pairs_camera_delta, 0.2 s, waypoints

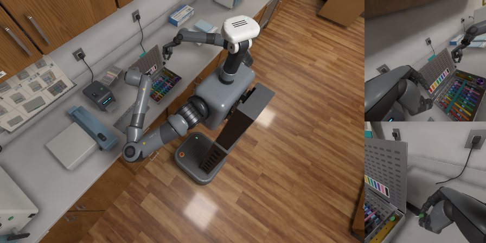R -122 -500 1416, -16 83 53, -90 -34 27, 0, tips 17 34 123, 24 57 125, 6 44 70, -13 40 63. L -244 -255 1081, 15 25 96, 48 83 -29, 11, tips 17 -27 123, 25 -65 125, 6 -44 75, -13 -40 67. Base. Camera 1121, 4 -44 -90

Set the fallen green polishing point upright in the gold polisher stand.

R: position x=+12 y=+19 z=-18 rotation rx=+13.4 ry=-0.1 rz=-1.0 grip=+1 thumb thumb_x=+1 thumb_y=+4 thumb_z=-1 index index_x=+0 index_y=-3 index_z=-1 middle middle_x=+0 middle_y=+0 middle_z=+1 ring ring_x=+0 ring_y=+0 ring_z=+0 | L: position x=+0 y=+0 z=+0 rotation rx=+0.0 ry=-0.2 rz=-0.1 grip=-1 thumb thumb_x=+0 thumb_y=+0 thumb_z=+0 index index_x=+0 index_y=+0 index_z=+0 middle middle_x=+0 middle_y=+0 middle_z=+0 ring ring_x=+0 ring_y=+0 ring_z=+0 | base forward=+0 left=+0 turn_left=+0.0
